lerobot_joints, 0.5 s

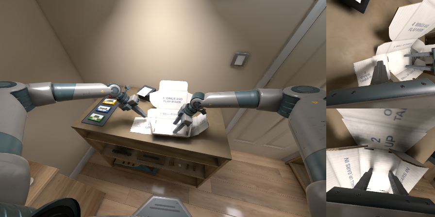R joints 86 30 -108 105 -92 51 -17, 565 -30 18, 0 37 -93, -100 0 0, 59. L joints 88 51 -107 100 -71 44 -142, 616 184 56, 8 -55 -83, -3 -84 55, 0. Torso joints 746. Base. Camera 135 8 614, 71 7 -70, 10 -100 0
{"right_j1.pos": 86.4, "right_j2.pos": 30.3, "right_j3.pos": -107.6, "right_j4.pos": 104.6, "right_j5.pos": -91.6, "right_j6.pos": 50.9, "right_j7.pos": -17.3, "right_grip.pos": 46, "left_j1.pos": 87.9, "left_j2.pos": 50.7, "left_j3.pos": -107.2, "left_j4.pos": 100.5, "left_j5.pos": -71.4, "left_j6.pos": 44.4, "left_j7.pos": -142.2, "left_grip.pos": 0, "t1.pos": 746.1, "forward.pos": 0.0, "left.pos": 0.0, "turn_left.pos": 0.0}

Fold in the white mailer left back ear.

{"right_j1.pos": 85.5, "right_j2.pos": 30.0, "right_j3.pos": -107.9, "right_j4.pos": 104.0, "right_j5.pos": -91.9, "right_j6.pos": 50.4, "right_j7.pos": -17.6, "right_grip.pos": 47, "left_j1.pos": 78.9, "left_j2.pos": 44.4, "left_j3.pos": -98.3, "left_j4.pos": 79.7, "left_j5.pos": -55.8, "left_j6.pos": 46.1, "left_j7.pos": -164.5, "left_grip.pos": 0, "t1.pos": 745.2, "forward.pos": 0.0, "left.pos": 0.0, "turn_left.pos": 0.0}
